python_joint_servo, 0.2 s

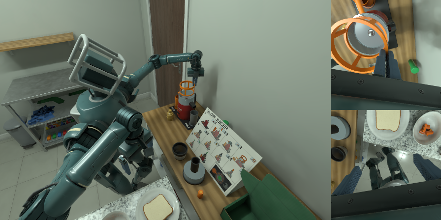R joints 139 64 -99 121 -53 108 -91, 299 -258 405, 0 -1 -100, -45 -89 0, 110. L joints 113 65 -99 77 -83 103 -70, 479 459 310, 0 -1 -100, 99 14 0, 4. Torso joints 418. Base. Camera 476 -579 939, -16 75 -65, 98 18 -4
right.servo_j([2.425, 1.114, -1.721, 2.120, -0.917, 1.892, -1.585])
right.gripper.move(0.110)
left.servo_j([1.968, 1.130, -1.736, 1.337, -1.443, 1.796, -1.226])
left.gripper.move(0.004)
torso.move(0.418)
base.move(0.000, 0.000, 0.000)

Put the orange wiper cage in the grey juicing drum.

left.servo_j([1.950, 1.142, -1.738, 1.358, -1.450, 1.772, -1.222])
left.gripper.move(0.000)
